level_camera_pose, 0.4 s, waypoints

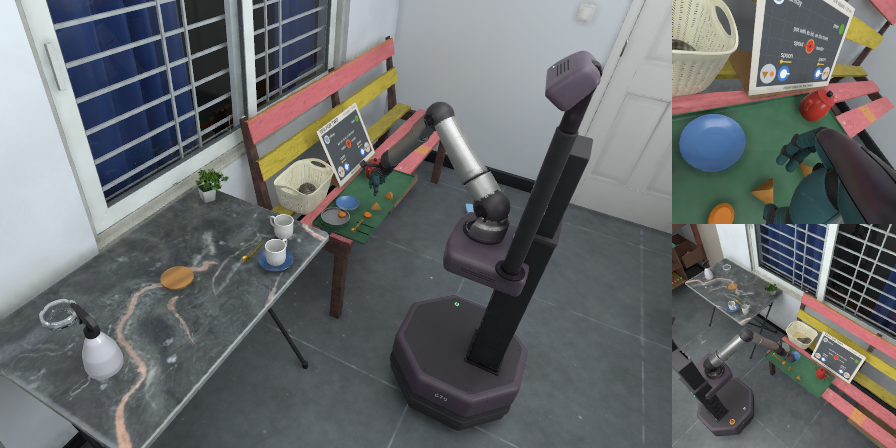R 248 1150 1730, -3 100 -7, -10 6 99, 46, tips 15 17 124, 24 77 125, 6 77 126, -10 40 66, -21 39 59. Base. Camera 1771, 4 62 79, 100 -7 0
R562787683497600493490506599046t500500500i500500500m500500500r500500500l500500500 B500500500

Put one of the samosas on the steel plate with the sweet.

R568788687500600500496500600046i500501500
